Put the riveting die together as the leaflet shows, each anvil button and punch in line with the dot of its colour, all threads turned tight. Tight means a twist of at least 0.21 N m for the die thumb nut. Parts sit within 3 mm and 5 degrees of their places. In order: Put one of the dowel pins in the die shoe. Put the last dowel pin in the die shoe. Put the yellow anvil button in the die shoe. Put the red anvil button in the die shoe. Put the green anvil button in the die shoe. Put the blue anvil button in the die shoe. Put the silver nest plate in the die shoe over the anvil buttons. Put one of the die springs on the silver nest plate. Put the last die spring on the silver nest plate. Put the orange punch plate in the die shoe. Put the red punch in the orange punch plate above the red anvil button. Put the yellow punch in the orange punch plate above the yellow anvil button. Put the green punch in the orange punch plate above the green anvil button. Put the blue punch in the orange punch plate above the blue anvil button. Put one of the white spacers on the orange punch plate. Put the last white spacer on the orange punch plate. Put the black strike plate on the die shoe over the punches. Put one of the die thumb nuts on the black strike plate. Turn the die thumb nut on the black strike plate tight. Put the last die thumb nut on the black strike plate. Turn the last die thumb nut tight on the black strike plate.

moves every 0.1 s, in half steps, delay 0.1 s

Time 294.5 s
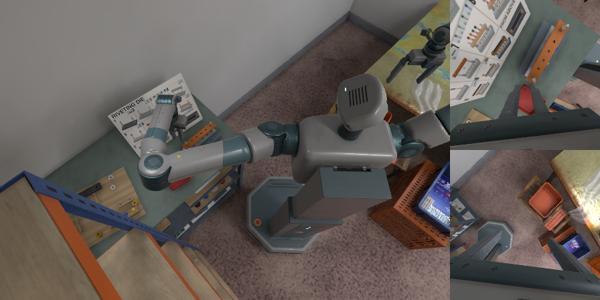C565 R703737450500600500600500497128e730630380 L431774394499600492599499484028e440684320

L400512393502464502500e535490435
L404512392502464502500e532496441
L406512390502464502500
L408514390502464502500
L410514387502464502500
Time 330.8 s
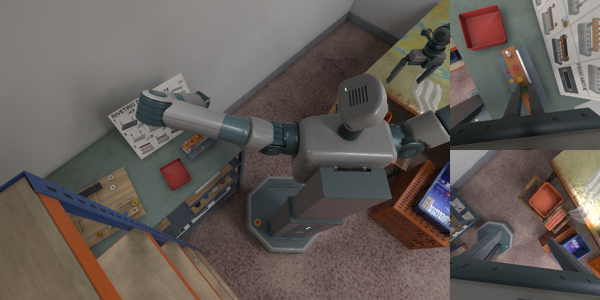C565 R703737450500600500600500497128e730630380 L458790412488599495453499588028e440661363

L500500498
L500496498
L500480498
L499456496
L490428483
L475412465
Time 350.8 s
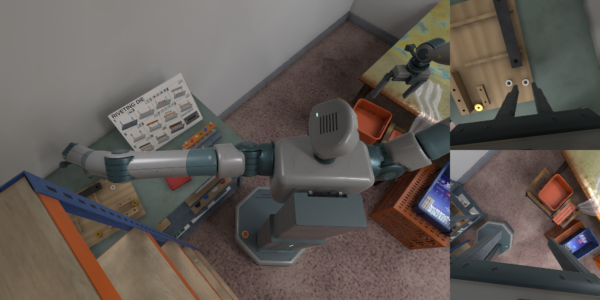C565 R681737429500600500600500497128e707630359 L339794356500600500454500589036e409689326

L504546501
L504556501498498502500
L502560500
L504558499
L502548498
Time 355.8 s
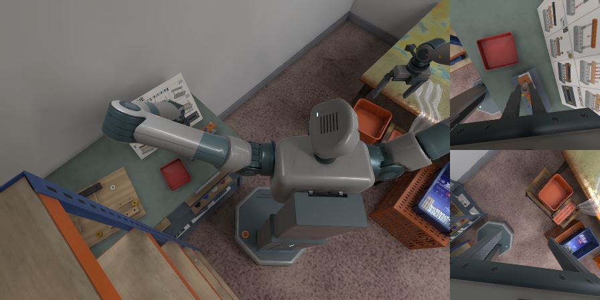C565 R681737429500600500600500497128e707630358 L441777395500600500453500588021e426645342

hold
L500498498
L498498498
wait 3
L502508498500498500500
L502520498
L500528498
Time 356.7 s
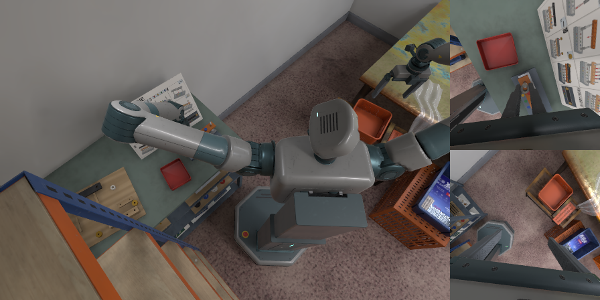C565 R681737429500600500600500497128e707630358 L441778395500600500453500588021e426645342

L500528498
L500528498
L502526498
L502530498
L502532498
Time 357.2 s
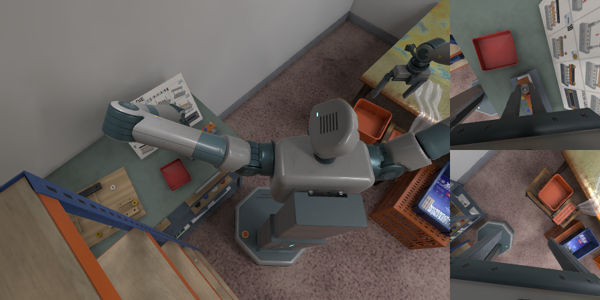C565 R681737429500600500600500497128e707630358 L441785395500600500452500588021e422651346

L502530498
L500524498
L500516498
hold
L502502498
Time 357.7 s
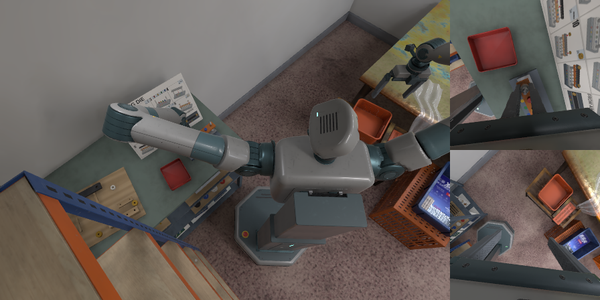C565 R681737429500600500600500497128e707630358 L441790395500600500452500588021e420655347

hold
hold
L502500498500500500515
hold
hold
hold
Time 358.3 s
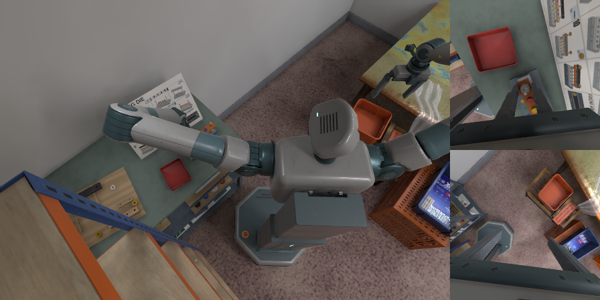C565 R681737429500600500600500497128e707630358 L441790395499600500452500588036e420655347

L500494498
L500476498
L498454498
L481430497
L457418494
L420430489
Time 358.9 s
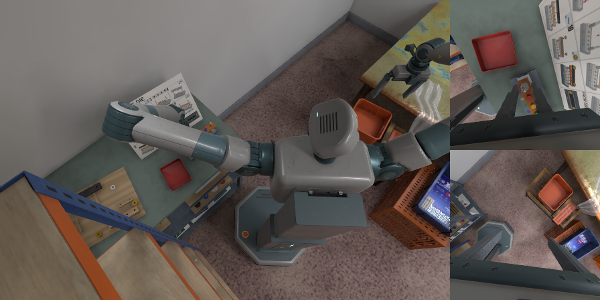C565 R681737429500600500600500497128e707630358 L439783395499600500452500588036e423650345

L389454483
L367482474
L356500468
L355510460
L358514455
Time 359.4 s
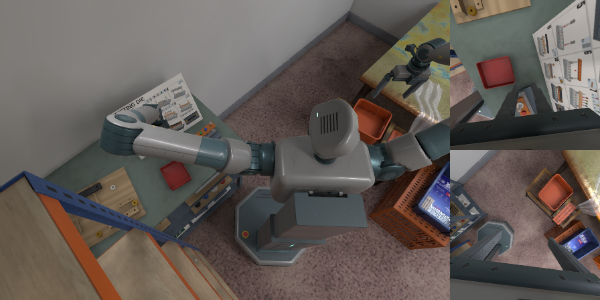C565 R681737429500600500600500497128e707630358 L413776390500600500452500588036e424649331

L363516447
L365516442500502502500
L367516434
L369518428
L374516421
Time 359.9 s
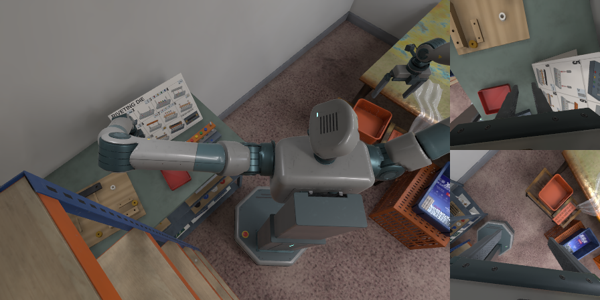C565 R681737429500600500600500497128e707630358 L385780379501600500453500588036e420658323

L377516416
L382516410
L388516405
L393520398
L398524395498502500500
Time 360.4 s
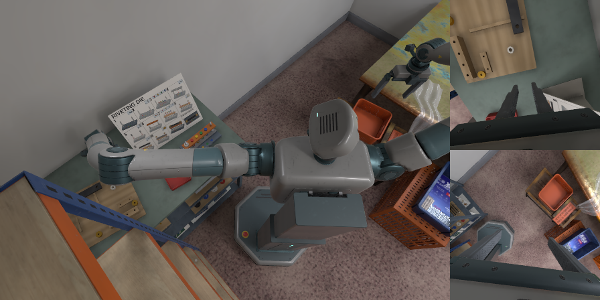C565 R681737429500600500600500497128e707630359 L361784361501600501453500588036e416669317

L407534398
L420542404
L441544426
L462540449
L482528474
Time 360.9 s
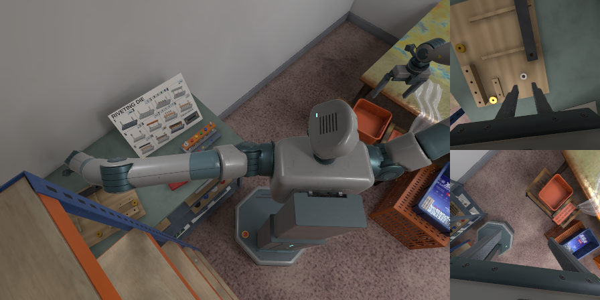C565 R681737429500600500600500497128e707630359 L347791345501600500454500589036e413679315

L492514487
hold
L500498498500500502500
hold
hold
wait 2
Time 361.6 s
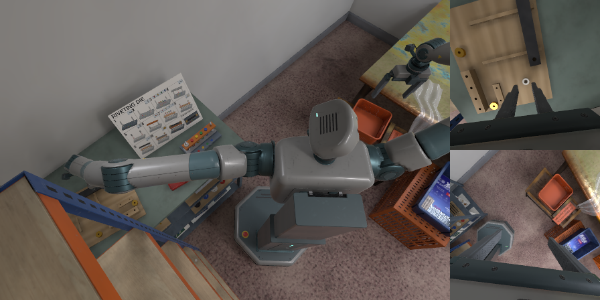C565 R681737429500600500600500497128e707630359 L345794343500600500454500589036e412683316

hold
L504496497
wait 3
L502512500
L502526500
L500546502
